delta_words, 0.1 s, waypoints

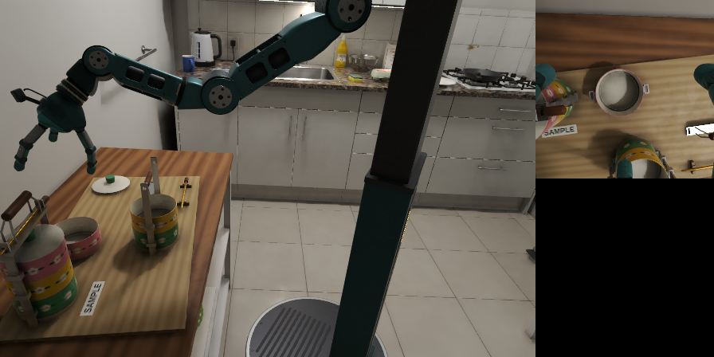R -475 374 756, -37 93 6, 47 13 88, 143, tips 0 -80 152, 69 40 153, -69 40 153. Base. Camera 652, 2 48 88, 100 -5 0

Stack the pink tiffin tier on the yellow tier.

R down 14 close 1t500500501i500500500m500500500 B500500500
